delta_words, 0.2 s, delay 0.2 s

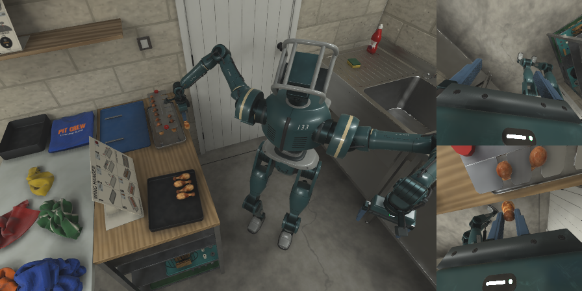R -268 1015 1186, 0 100 -1, -32 1 95, 23. L 487 827 377, 0 100 0, -86 0 51, 110. Base. Camera 1998, -4 73 68, 100 6 0

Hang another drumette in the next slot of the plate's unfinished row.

R left 37 up 1 away 82 tipaway 0 close 2 L right 0 B500500500
